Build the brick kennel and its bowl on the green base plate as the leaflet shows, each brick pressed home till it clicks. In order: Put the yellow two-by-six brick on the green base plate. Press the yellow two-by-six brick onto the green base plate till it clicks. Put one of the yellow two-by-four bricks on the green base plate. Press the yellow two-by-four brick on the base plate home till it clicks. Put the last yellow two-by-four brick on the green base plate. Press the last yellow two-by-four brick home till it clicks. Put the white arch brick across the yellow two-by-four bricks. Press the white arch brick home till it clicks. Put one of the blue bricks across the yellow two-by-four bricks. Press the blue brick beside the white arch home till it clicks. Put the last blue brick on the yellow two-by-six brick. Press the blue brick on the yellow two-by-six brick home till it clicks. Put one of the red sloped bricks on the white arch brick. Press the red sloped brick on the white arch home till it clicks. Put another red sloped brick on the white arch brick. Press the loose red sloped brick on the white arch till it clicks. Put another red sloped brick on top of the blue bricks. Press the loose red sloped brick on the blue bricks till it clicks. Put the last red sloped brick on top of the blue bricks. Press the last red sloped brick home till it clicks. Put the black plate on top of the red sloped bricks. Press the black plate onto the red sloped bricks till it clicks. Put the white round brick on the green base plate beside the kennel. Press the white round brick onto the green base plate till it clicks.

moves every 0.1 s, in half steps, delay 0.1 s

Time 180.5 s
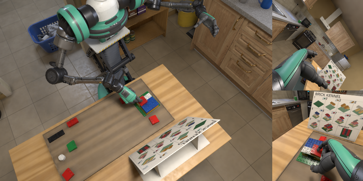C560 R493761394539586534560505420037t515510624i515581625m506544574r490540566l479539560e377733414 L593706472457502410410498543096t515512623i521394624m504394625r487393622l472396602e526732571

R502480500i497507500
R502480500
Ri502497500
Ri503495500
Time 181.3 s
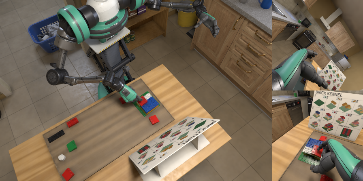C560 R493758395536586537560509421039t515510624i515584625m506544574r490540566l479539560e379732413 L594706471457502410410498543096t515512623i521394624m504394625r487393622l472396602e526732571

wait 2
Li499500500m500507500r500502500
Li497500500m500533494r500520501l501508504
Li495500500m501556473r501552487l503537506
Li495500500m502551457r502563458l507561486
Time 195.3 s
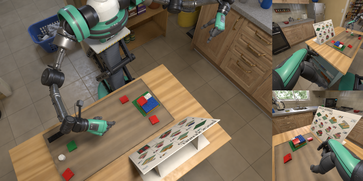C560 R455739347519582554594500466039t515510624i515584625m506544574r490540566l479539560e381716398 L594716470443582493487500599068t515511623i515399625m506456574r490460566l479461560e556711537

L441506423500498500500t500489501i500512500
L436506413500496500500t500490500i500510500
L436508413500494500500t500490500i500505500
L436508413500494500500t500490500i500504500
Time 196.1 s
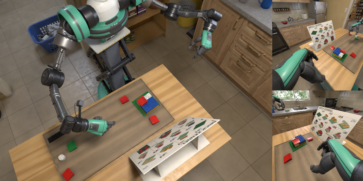C560 R455739347519582554594500466039t515510624i515584625m506544574r490540566l479539560e381716398 L569720435443582489481500598036t515490625i515423625m506456573r490460565l478461559e551720525

L436514415500490500500i500497500r500500501l500500501
L436516415498490500500t500499500i500498500
L438518415498490500500
L438518415500490498500
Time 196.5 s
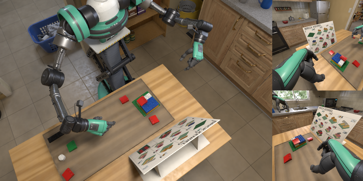C560 R455739347519582554594500466039t515510624i515584625m506544574r490540566l479539560e381716398 L556723417444582486475500597036t515489625i515420625m506456574r490460566l478461560e547723515

L438520415500490500500
L438524417498490500500
L438528417498488500500
L438532417500488500500
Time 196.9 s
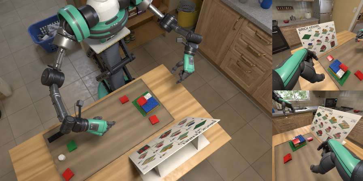C560 R455739347519582554594500466039t515510624i515584625m506544574r490540566l479539560e381716398 L543728399445582482469500595036t515488625i515419625m506456574r490460566l478461560e542725504

L440534419500488500500
L440540421500488498500
L442546421498488498500e476492457
L445552423498490500500e476490459
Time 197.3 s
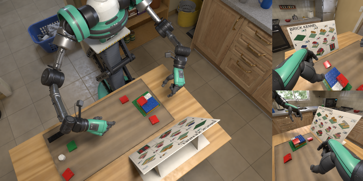C560 R455739347519582554594500466039t515510624i515584625m506544574r490540566l479539560e381716398 L530735382447582478461499592036t515488625i515419625m506456574r490460566l478461560e535725494

L449560430500490500500e466496456
L453572436500490500500e456504458
L459582444500490500500e454506464
L470588459500492500500e457508474
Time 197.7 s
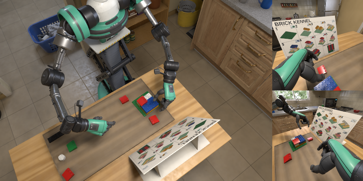C560 R455739347519582554594500466039t515510624i515584625m506544574r490540566l479539560e381716398 L520749368449582475455499590036t515488625i515419625m506456574r490460566l478461560e527724485

L479588473500494500500e469504483
L493576488e486500493
L500554498e494500498
L504528502
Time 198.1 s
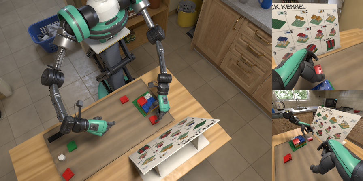C560 R455739347519582554594500466039t515510624i515584625m506544574r490540566l479539560e381716398 L516765362449582473453499588036t515488625i515419625m506456574r490460566l478461560e523724482

hold
L500500500
hold
hold
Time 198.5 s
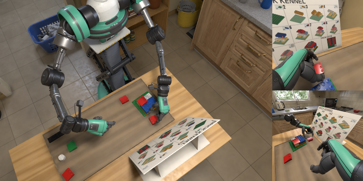C560 R455739347519582554594500466039t515510624i515584625m506544574r490540566l479539560e381716398 L516767363449582473452499588036t515488625i515419625m506456574r490460566l478461560e522724482

hold
L504506498498498498500
L506514498e502496500
L502520498e504494498
L502522500e502494498
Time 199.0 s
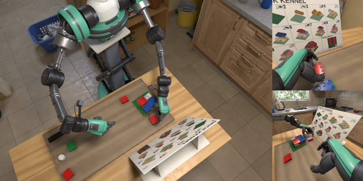C560 R455739347519582554594500466039t515510624i515584625m506544574r490540566l479539560e381716398 L517769362450582472452501588036t515488625i515419625m506456574r490460566l478461560e523724482

L500526500e500498498
L500522500e498498496
L500518500e500496498
L500508500e502494498
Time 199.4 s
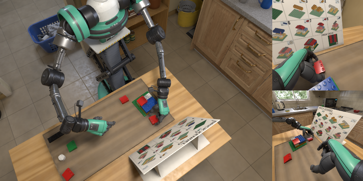C560 R455739347519582554594500466039t515510624i515584625m506544574r490540566l479539560e381716398 L517774362450582472452500588036t515488625i515419625m506456574r490460566l478461560e523723481

hold
hold
Lt500498499i500503500
Lt500496499i500505500
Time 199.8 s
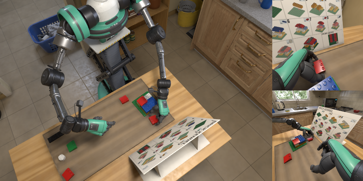C560 R455739347519582554594500466039t515510624i515584625m506544574r490540566l479539560e381716398 L517775362450582472452501588035t515488625i515419625m506456574r490460566l478461560e523723481

Lt500495500i500505500
Lt500495500i500505500
L500500500i500505500
Li500503500
Lt500490498i501511498m500500498r500500498l501500498
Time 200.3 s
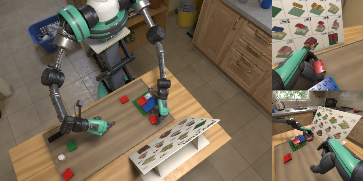C560 R455739347519582554594500466039t515510624i515584625m506544574r490540566l479539560e381716398 L517775362450582472452501588028t516483624i515424626m506456574r490460566l479461559e523723481

Lt501482497i502518496m500500497r500500497
L500496502t501480496i502520495m500500497r500500497l501500497
L500476502t501479496i502521495m500500497r500500497
L500450506m500500497r500500497l501500498
L497422522500498500500m500500497r500500497l500500498
